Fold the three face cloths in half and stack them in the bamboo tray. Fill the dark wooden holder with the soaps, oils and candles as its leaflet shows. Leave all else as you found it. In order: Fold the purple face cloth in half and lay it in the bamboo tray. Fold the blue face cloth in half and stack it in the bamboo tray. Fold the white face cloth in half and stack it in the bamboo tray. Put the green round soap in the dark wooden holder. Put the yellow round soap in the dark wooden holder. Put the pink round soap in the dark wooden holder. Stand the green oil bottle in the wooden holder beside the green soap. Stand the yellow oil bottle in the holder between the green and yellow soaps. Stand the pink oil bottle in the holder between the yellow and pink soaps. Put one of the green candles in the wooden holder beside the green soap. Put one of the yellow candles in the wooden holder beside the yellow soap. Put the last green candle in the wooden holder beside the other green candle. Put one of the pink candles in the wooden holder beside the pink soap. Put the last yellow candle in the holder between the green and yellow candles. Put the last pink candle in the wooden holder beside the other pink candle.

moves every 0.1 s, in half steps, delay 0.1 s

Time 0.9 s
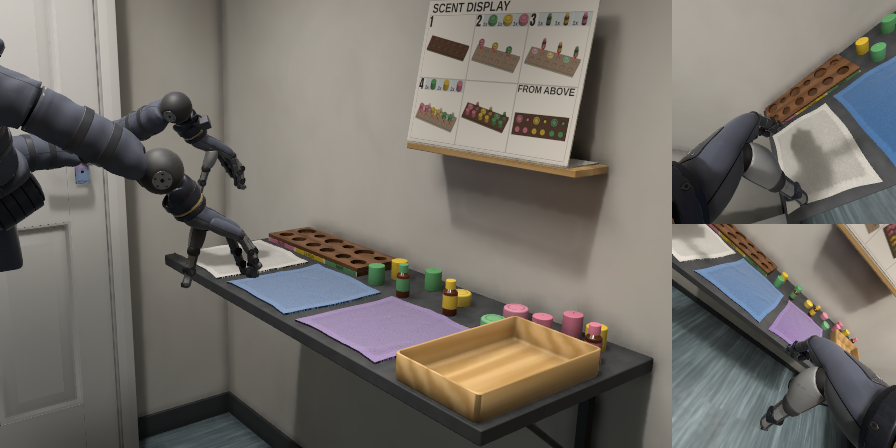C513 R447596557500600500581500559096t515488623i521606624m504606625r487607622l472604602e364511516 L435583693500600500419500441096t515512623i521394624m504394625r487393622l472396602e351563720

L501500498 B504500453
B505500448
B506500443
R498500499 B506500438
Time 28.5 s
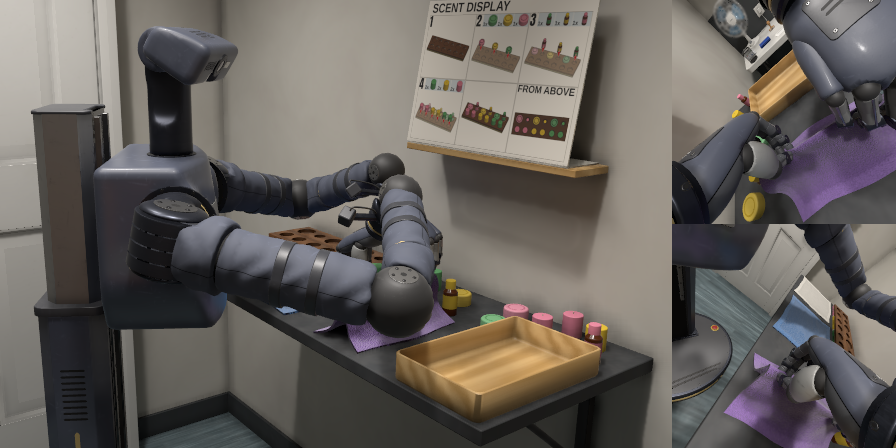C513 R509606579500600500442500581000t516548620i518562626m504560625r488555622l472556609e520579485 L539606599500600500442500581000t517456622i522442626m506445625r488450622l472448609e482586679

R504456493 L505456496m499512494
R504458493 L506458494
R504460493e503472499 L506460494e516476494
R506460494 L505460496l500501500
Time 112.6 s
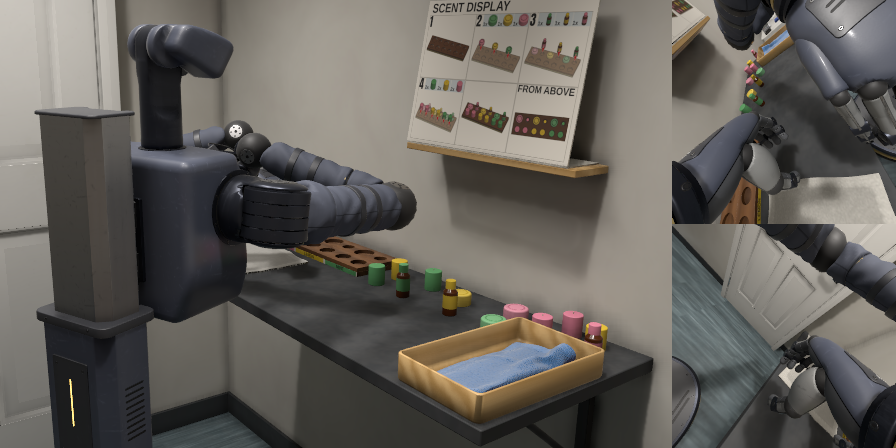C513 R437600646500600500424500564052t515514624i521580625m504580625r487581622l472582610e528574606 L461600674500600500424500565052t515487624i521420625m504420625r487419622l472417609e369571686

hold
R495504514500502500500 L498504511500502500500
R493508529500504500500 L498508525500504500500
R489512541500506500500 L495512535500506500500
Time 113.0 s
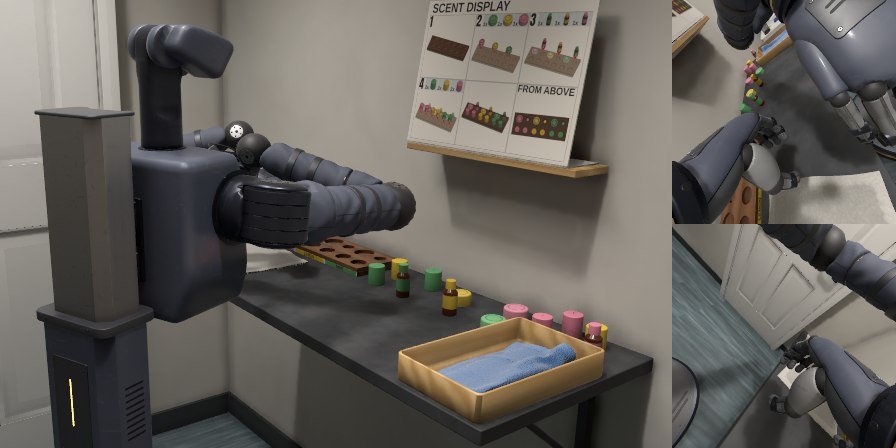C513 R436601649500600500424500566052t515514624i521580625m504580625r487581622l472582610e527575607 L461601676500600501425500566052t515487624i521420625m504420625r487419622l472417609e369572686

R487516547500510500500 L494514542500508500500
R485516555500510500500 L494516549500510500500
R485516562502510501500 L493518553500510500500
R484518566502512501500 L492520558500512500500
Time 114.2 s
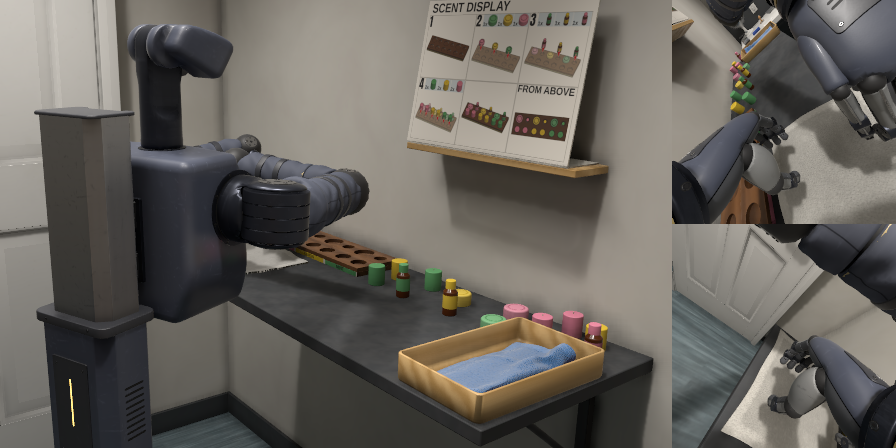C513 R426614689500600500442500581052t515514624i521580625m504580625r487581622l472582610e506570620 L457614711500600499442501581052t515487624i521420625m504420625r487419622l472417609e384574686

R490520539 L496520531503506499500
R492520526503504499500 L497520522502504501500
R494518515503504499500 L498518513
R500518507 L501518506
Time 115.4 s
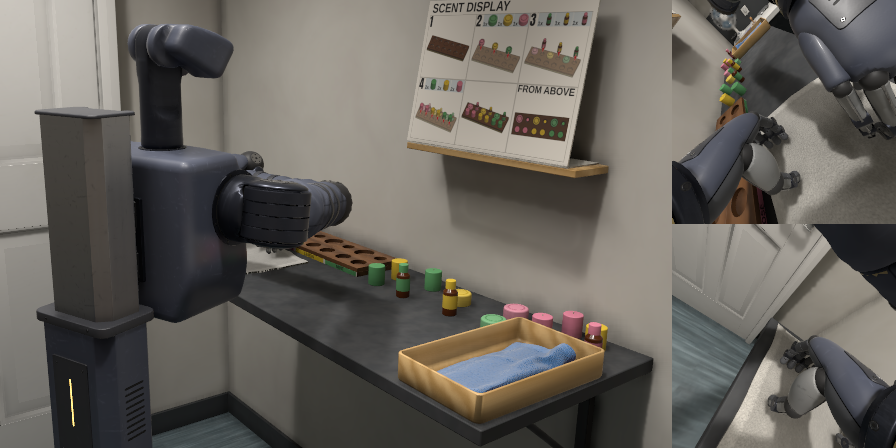C513 R424626697500600501446499584052t515514624i521580625m504580625r487581622l472582610e498577622 L457626718500600499446501584052t515487624i521420625m504420625r487419622l472417609e393578685

R500512500 L500510500
R500510500 L500510500
R500508500 L500510500
R500506500
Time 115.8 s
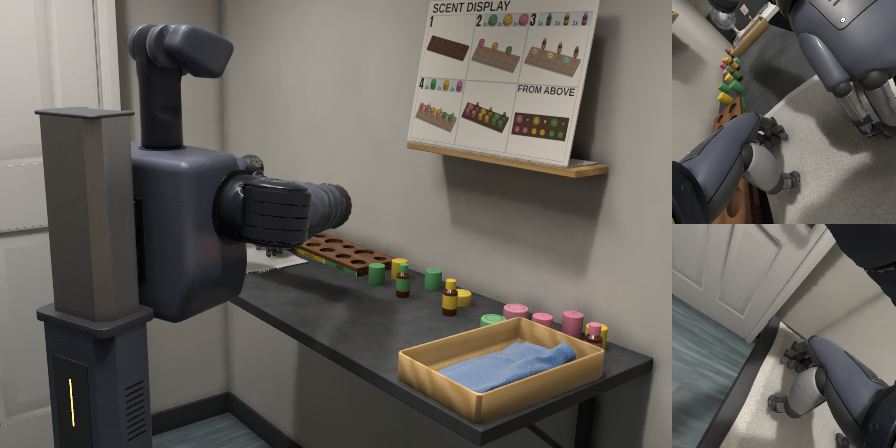C513 R424628697500600501446499584052t515513624i521580625m504580625r487581622l472582610e497578622 L457628718500600499446501584052t515487624i521420625m504420625r487419622l472417609e393579684

R500506500 L500506500
L500506500
hold
Rm500501500
Rt500502500m501500500r500497500l500498499 Lt500498500i499500500r500503500l500503500
Ri500499500m500499500r500499500l500499499 Li499501500m500501500r500501500l500501500
Rt500501500m500500501r500497500l500498500 Lm500500501r500503500l500503500
Rt501509499i500496500m500498500r500495500l500496500 Lt501491499i500504500m500502500r500504500l500504500
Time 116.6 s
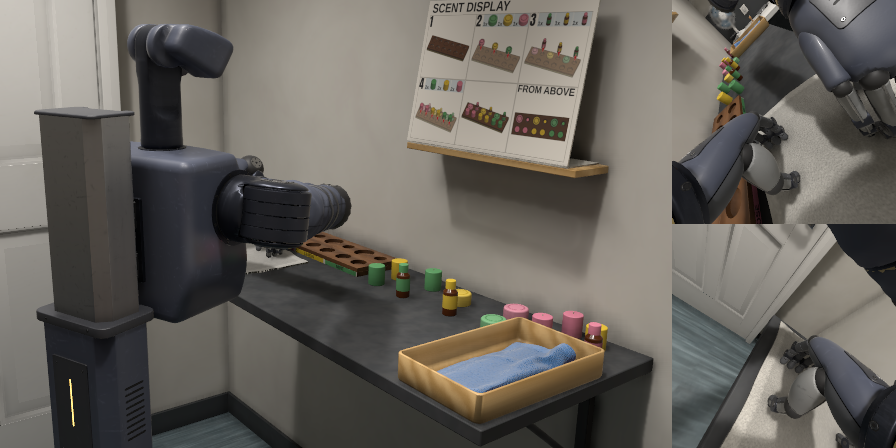C513 R424628697500600501446499584052t515513624i521580625m504580625r487579622l472581609e497578622 L457628717501600499446501584052t515487624i521420625m504420625r487421622l472419609e393579684

Rt501517498i500492499m500496499 Lt501482498i500508500m500504500
Rt502523496i500489499m500494499 Lt502476496i500511499m500506499l500503500
Ri500490499m500493499r500497500l500497500 Li500511498m500507499r500503500l500503500
Rt501509499m500494500r500495500l500495500 Lt501491498m500507499r500506500l500505500
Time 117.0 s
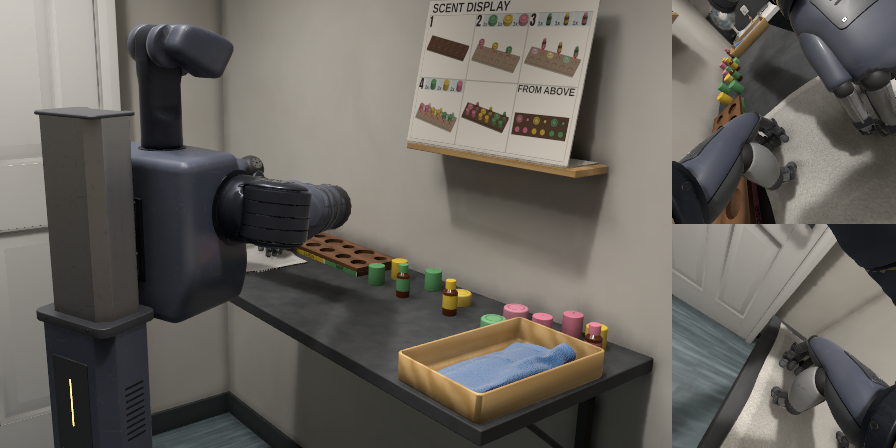C513 R424628697500600501446499584026t516533621i521571625m504575625r487574622l472576609e497579622 L457628717501600499446501584026t516467621i521428625m504425625r487425622l472423609e394579684

Rt500501501m500495500r500495500l500495500 L496504502t500500501i500505500l500506500
Rt499495502i500499500m500498500r500498500l500498500 Lt499506502i500501500m500502500r500502500l500502500
Rt499489502i500503500m500501500r500503500l500503500 Lt499512503i500497501m500498501r500497500l500497500
Rt499485502i500506501m500502500r500506500l500506500 L499504502t499515503i500494501m500497501r500494500l501494500
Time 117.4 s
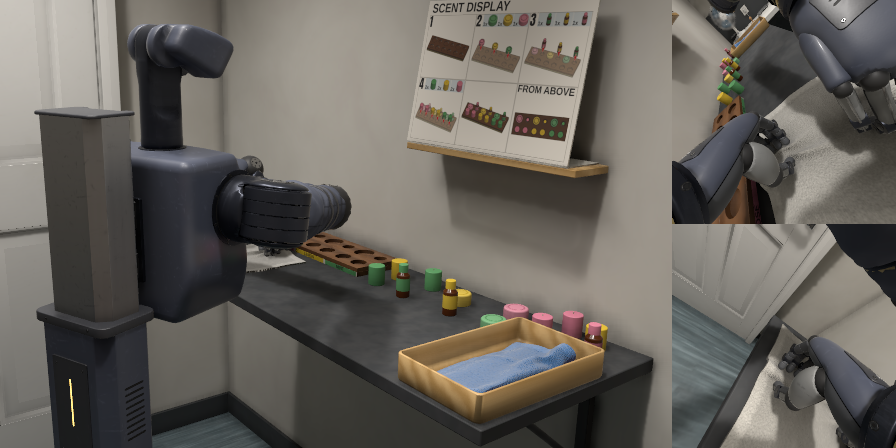C513 R424628697499600501446498584025t516531623i521570624m504573625r487571622l472573609e497579622 L457628717501600499446501584025t516469623i521430624m504428624r487429622l472427609e393579684

Rt499486502i500506501m500502501 Lt499514502m500496501
Rt499487502i500506501m500502501 L500504500t499512501i500494501
Rt499489501i500505501m500502501 Lt499510501i500495501m500496501l500499500
Rt499490501i500505501m500503501 Lt499508500i500495500
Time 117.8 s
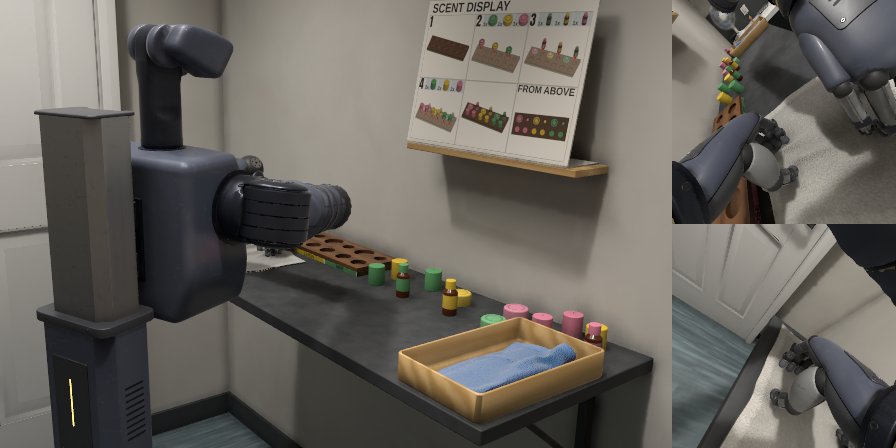C513 R424628697500600501446499584037t515522624i521574625m504574625r487576622l472578609e497579622 L457628717501600499446501584039t515480624i521427625m504426625r487424622l473422609e393579684

Ri500503501m500501501r500499500l500499500 Li500496500m500498501r500501500l500501500
Ri501502500 Lt500504500
Rt500497500i500499500r500496500l500496500 Lt500499500i500501500m500501500r500502500l500502500
Rt501507499i500496499m500498499r500493500l500493500 Lt501492500i500503500r500505500l500505500
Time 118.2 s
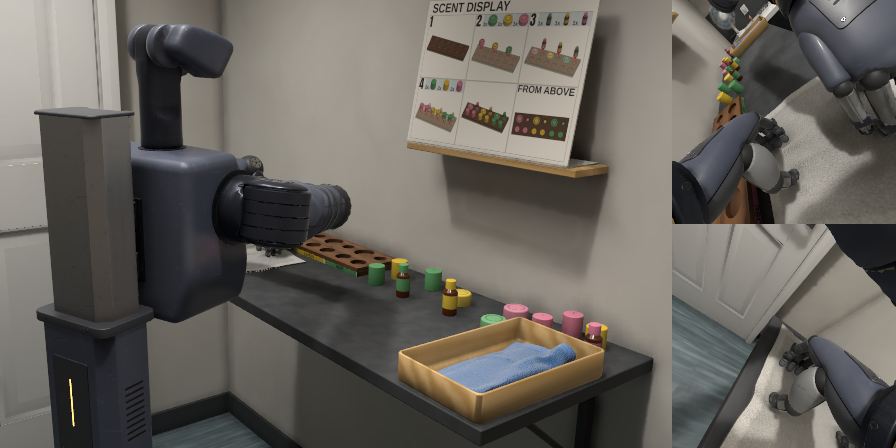C513 R424628697500600501446499584043t515518625i521576626m504575626r487575622l472576609e497579622 L457628717501600499446501584044t515483624i521424625m504426625r487425622l473423609e393579684

Rt501513498i500492499m500497499r500494500 Lt501483497i500508499m500503499
Rt502520496i500489498m500495498 Lt502477495i500511498m500505499
Rt502520496i500490498m500495499 Lt502479495i500512498m500507499r500503500l500503500
Rt501513497i500492498m500495499r500498500l501498500 Lt501488497m500506499r500504500l500504500
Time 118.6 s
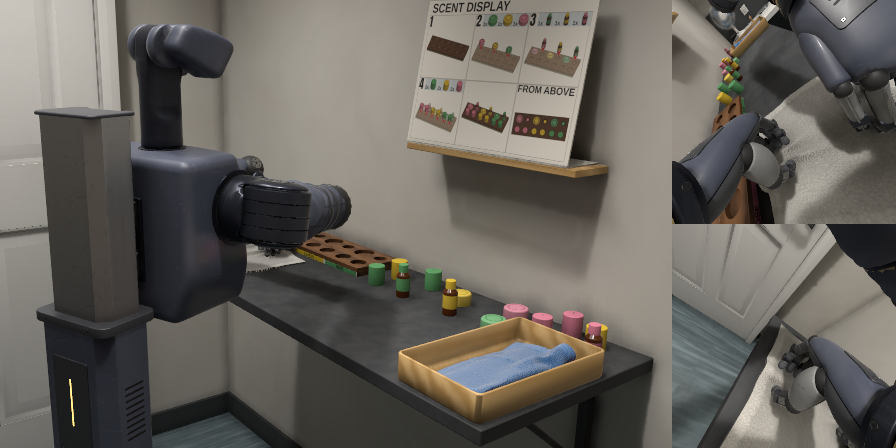C513 R424628697500600501446499584024t516531622i521568625m504572624r487569622l472570609e497579622 L457628717501600499446501584022t516466621i521431624m504428624r487429622l473428609e393579684

Rt500503500i500496500m500496500r500496500l501497500 Lt500498500m500505499r500505500l500505500
Rt499496501i500499500r500496500l500496500 Lt499503502i500502500m500503500r500505500l500505500
Rt499495502i500500501r500497500l500497500 Lt499505503m500502501
Rt499494502i500502500r501500500l500499500 Lt499507503i500499501m500500501r500501500l500501500
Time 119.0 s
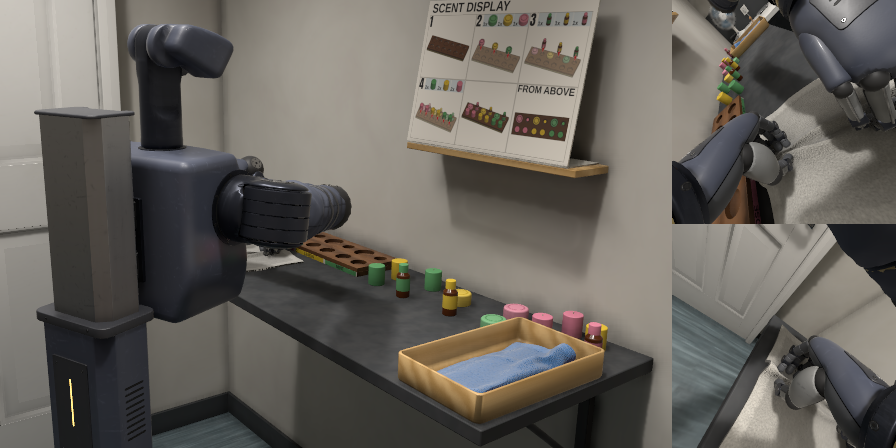C513 R424628697500600501446499584015t516536621i521564624m504569624r487565622l472567609e497579622 L457628717501600499446501584012t516462621i521436624m504433624r487435622l473433609e393579684

Rt499492502i500503501m500499500r500502500l500502500 Lt499509502i500498501r500498500l500497500
Rt499491502i500504501m500499501r500504500l500504500 Lt499510502i500496501m500499501r500496500l500496500
Rt500494502i500502501m500498501r500502500l500503500 Li500498501m500500501r500498500l500497500
Ri500503501m500501501r500498500l500499500 Lt499506502i500497501
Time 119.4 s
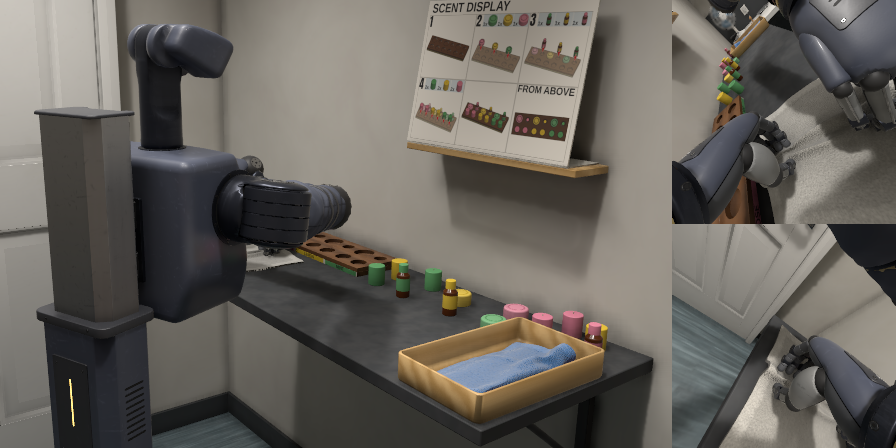C513 R424628697500600501446499584022t515530623i521566625m504569625r488568622l472569609e497579622 L457628717501600499446501584022t515471624i521435625m504433625r487433622l473431609e393579684

Rt500503500i500499500m500499500r500496500l500496500 Lt499505501
Rt501507498i500497499m500498499r500496500l500495500
Rt501507498 Lt500501500r500503500l500503500
Rt501508498i500496499m500497499 Li500499500
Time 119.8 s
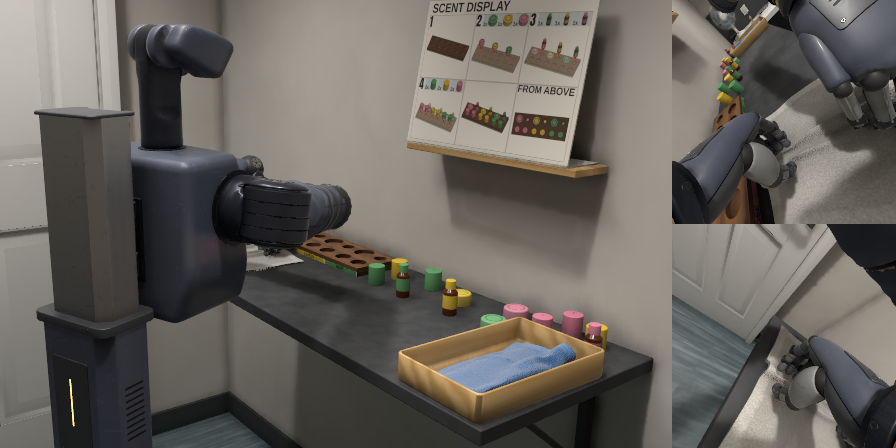C513 R424628697500600501446499584017t516534623i521564624m504568625r488563622l472565609e497579622 L457628717501600499446501584024t515472624i521434625m504433625r487433622l472431609e393579684

Rt500507498i500496499m500497499r500499500 Lt500495499i500501500m500501500r500505500l500505500
Rt500506498 Lt501489498i500504499m500503499
Rt500507498i500496499m500496499 Lt501484495i500507498m500505498
Rt501506498i500496499m500496499 Lt502482494i500509497m500506498l500501500
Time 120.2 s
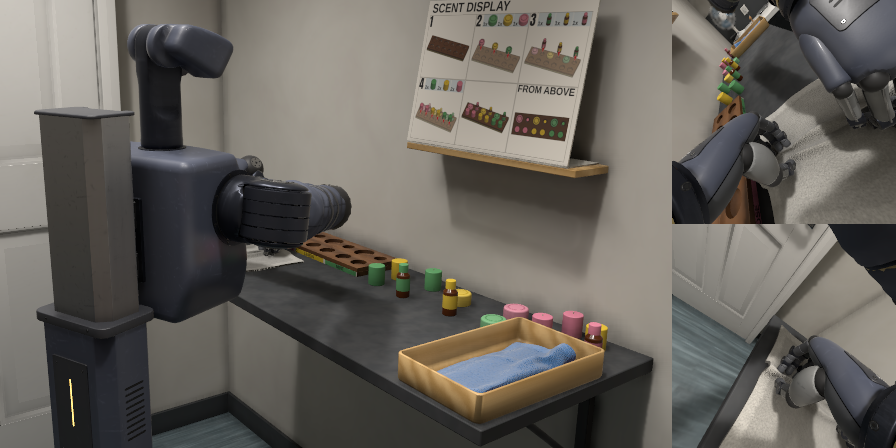C513 R424628697500600501446499584009t516540621i521561624m504567624r488562622l472564609e497579622 L457628717501600499446501584013t516464622i521436624m504435624r487438622l472436609e393579684

Rt501507498i500495499m500495499l500499500 Li500508498m500505499r500501499l500502500
Rt501508497i500494499m500495499r500499500 Lt501491497i500508498
Rt501508497r500498500 Lr500501500
Rt501507498l500498500 Lm500504499r500501500l500501500
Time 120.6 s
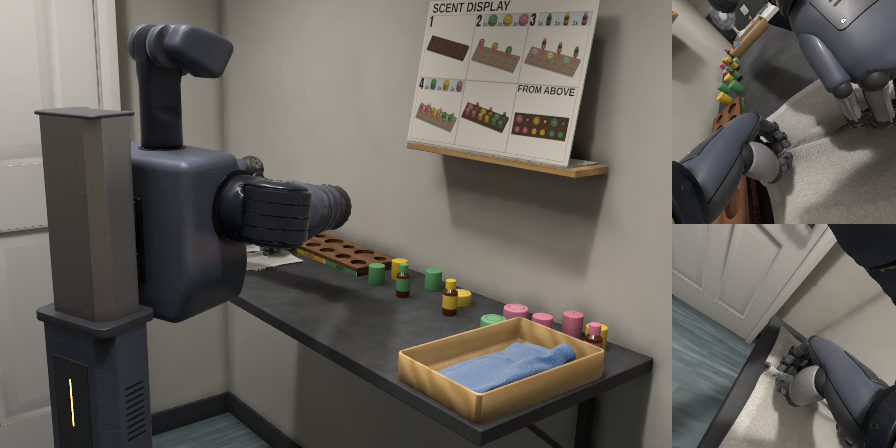C513 R424628697500600501446499584005t516543621i521560624m504564624r488562622l472564609e497579622 L457628717501600499446501584006t517458621i521438624m504437624r487439621l472438609e393579684

Rt500504499i500495499r500498500 Lt500494498r500502500l500502500
Rt500502500i500496499m500498500 Lt500497500i500506499m500503500
Rt500499501i500498500m500499501r500498500l500499500 Lt499499500i500504499m500502500
Rt500498501l500499500 Li500505499r500501500
Rl500498500 Lm500503499r500502500l500501500
Rt500501500i500497500m500498500r500499500 Lt500496499i499506499
Rt500504499i499495499 Lt500490497i499509498m500505499
Rt500507498i499494498m500497499r500499500 Lt501489496i499509497
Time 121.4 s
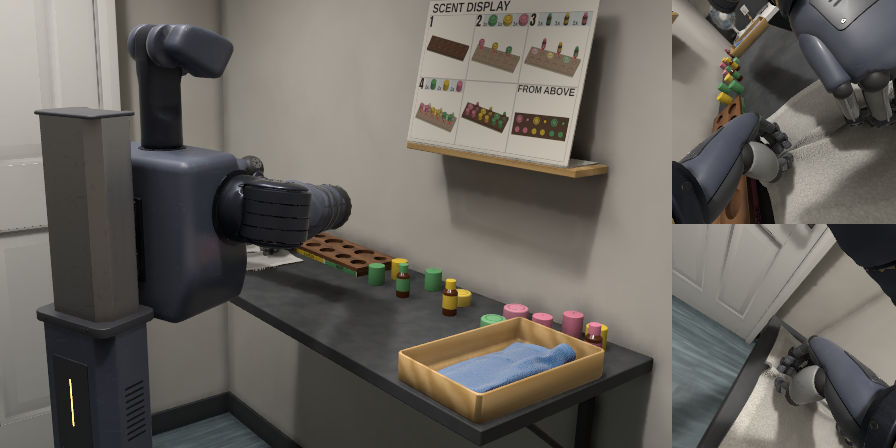C513 R424628697500600501446499584005t516541622i521560625m504563625r488558622l472560609e497579622 L457628717501600499446501584005t516458622i521439625m504439625r487443621l472440609e393579684

Rt501512495i499491497m500495498r500498500l501499500 L498504503t501488495i500510496m500505498r500501500l500501500
Rt501512495i500491497 Lt501488495i500511497m501506498l500502500
Rt502513495i500490497m500495499 L499504502
Lr500501500
Rl500499500 Lt501487495i499511496m500506498
Rt501514494i500489496r500499500 Lr500502500l500501500
Rm501496498l500499500
hold
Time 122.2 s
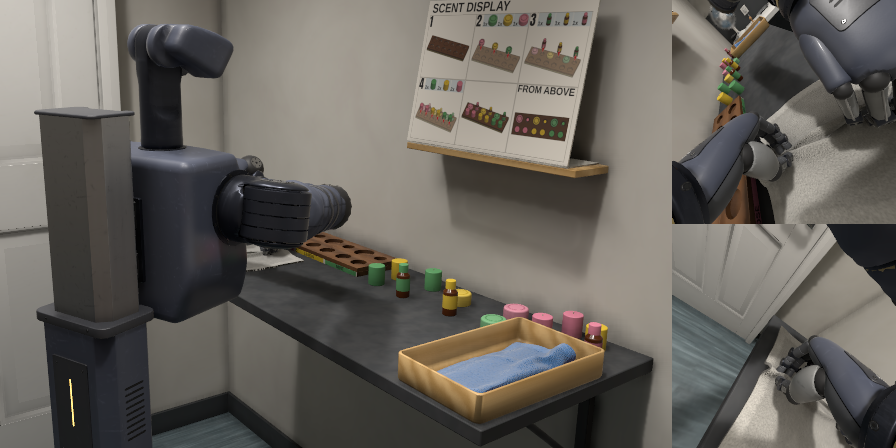C513 R424628697500600501446499584002t516543622i521559625m504560625r488556622l473558609e497579622 L457628717501600499446501584003t516458622i521440625m504440625r487445622l472443609e393579684

hold
Rm500496499
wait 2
Rt501514494
Rr500499500l500499500 Lt501487495
hold
Lm500506498
Li500512496
hold
R501502498 Lt501486494r500501500l500501500
R500500500 L499502502i499512496m501506498
R500498500 L499498502
R498494499 L499494502
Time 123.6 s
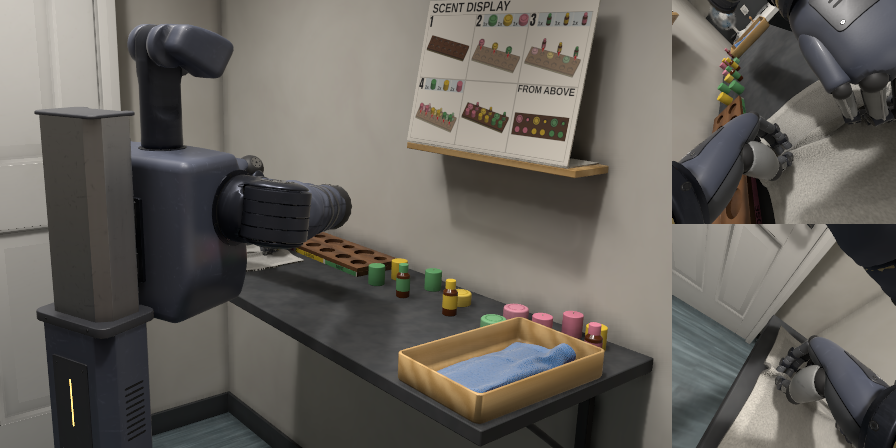C513 R424628697500600501446499584001t516543622i522559625m504560625r488556622l473557609e497579622 L457628717501600499446501584003t517458622i521440625m504440625r487446622l472444609e393579684

R498490499 L499492502m500506498
R498486499498500499500 L500488500502500501500e496488502
R498484499 L500486500i499512496e496486502
R500484500 L502484501r500501500
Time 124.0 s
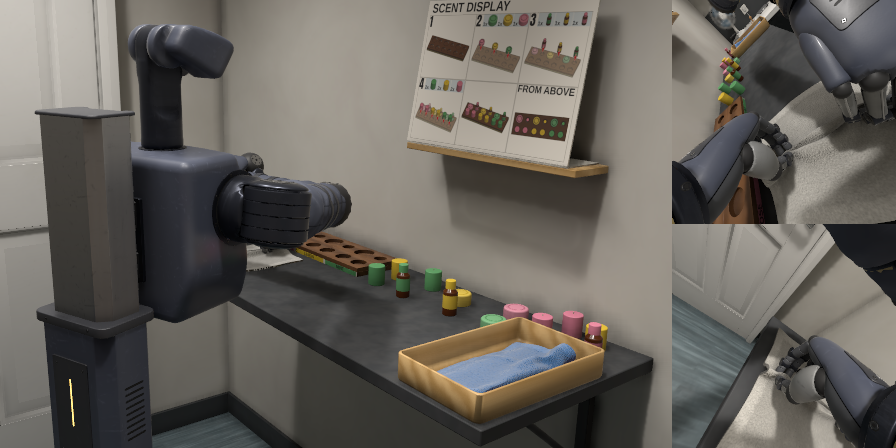C513 R424626697500600500446500584001t516543622i522559625m504560625r488556622l473557609e497577622 L457626718500600500446500584002t517458622i521440625m504442625r487446622l472444609e393578685

R500484500 L503484499m501505498
R500484500 L503484499t501485494l500501500
R498482499 L500482500
R499480497 L501478498m500506498
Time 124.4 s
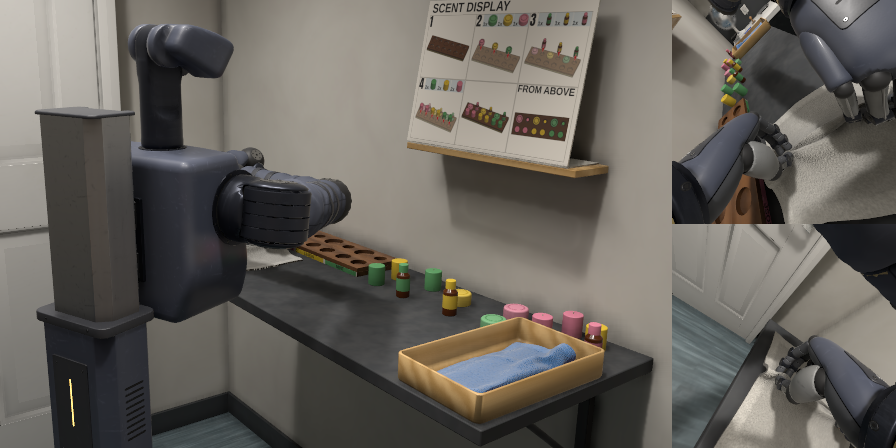C513 R424622697500600500446500584001t516543622i522559625m504560625r488556622l473557609e497575623 L457622718500600500446500584002t517458622i521440626m504442625r487447622l472445609e393575685

R499476497 L501474498i500513496
R502470497 L502470497
R502464494e506472502 L502466494r500501500
R503462492e509460501 L503462492t500484493m500506497l500501500
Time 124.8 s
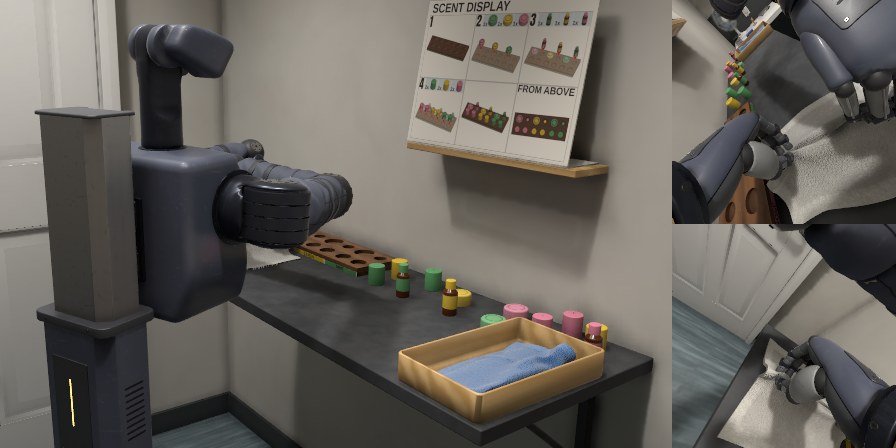C513 R425617696500600500446500584001t516543622i522559625m504560625r488556622l473557609e498573623 L457617717500600500446500584002t517458623i522441626m504443625r487447622l472445609e392574685

R501458491e510452500 L503458492i498513495
R502456489e507462500 L502458489
R502456489e508472498 L503458488e494486501
R503456488e509472497 L505456489e493476500
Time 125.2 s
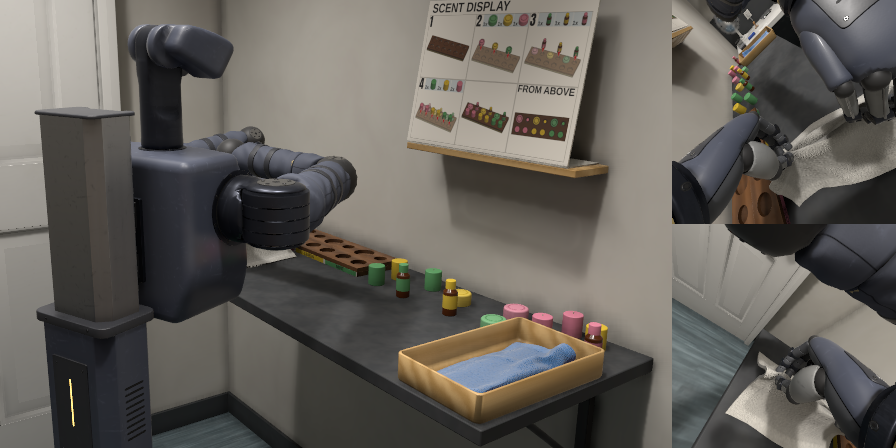C513 R425606694500600500446500584001t516543622i522559625m504560625r488556622l473557609e500563622 L458606715500600500446500584001t517458623i521441626m503443625r487448621l472446609e391569686

R505458486e511464495 L503458488e496478502
R505460486e508458496 L505458486
R503464485e509464494 L506464485
R505468486e509474494 L505468486
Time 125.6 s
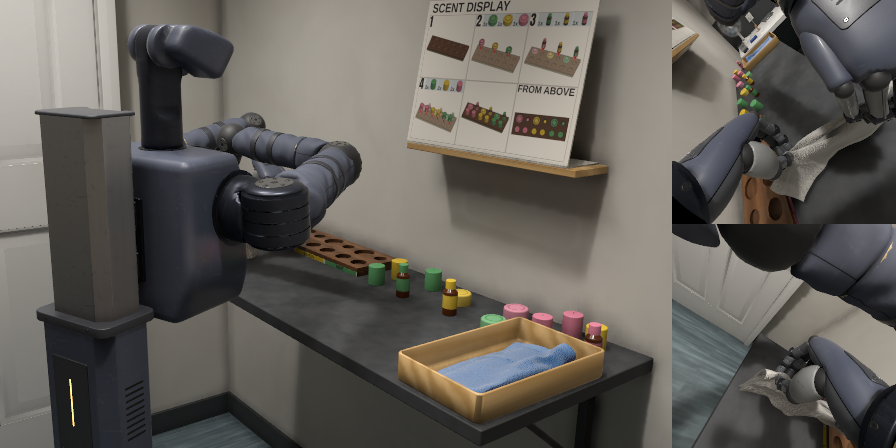C513 R426598691500600500446500584001t516543622i522559625m504560625r488556622l473557609e502555621 L458598712500600500446500584001t517458623i521441626m503443625r487448621l472446609e390565686

R506472485 L506474485
R506476480 L505478482500498500500
R505480475500498500500e517474490 L506480477
R507482468500496500500e522466486 L505480472500496500500
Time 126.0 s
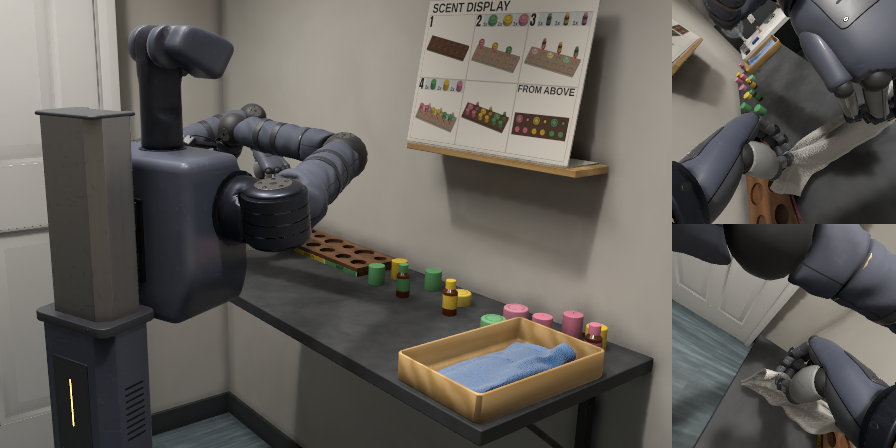C513 R427593687500600501446500584001t516543622i522559625m504560625r488556622l473557609e506550619 L460593708500600500445500584001t516458623i521441626m503443625r487448621l472446609e389564686

R510482461498494499500e526470484 L505482467500494500500
R511482455498492499500e532480481 L506484463500492500500
R510484449500492500500 L506484458498492499500
R511484445499490502500 L506482456498492499500
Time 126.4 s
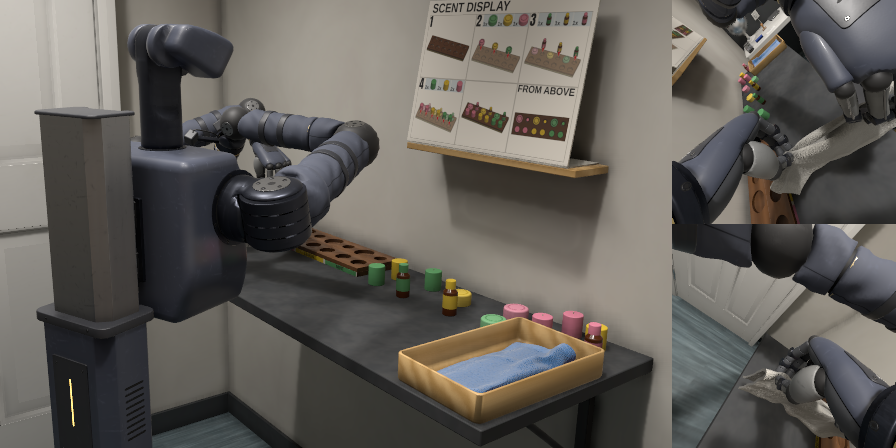C513 R429589677500600501441500581001t516543622i522559625m504560625r488556622l473557609e512545615 L461589700500600500441500581001t516458623i521441626m503443625r487448621l472446609e384564687

R513484441499490502500 L505484453500490500500
R513484441498490499500 L504486452500488500500
R513486441498488499500 L504486452500488500500
R513486441500488500500 L503488453498490499500
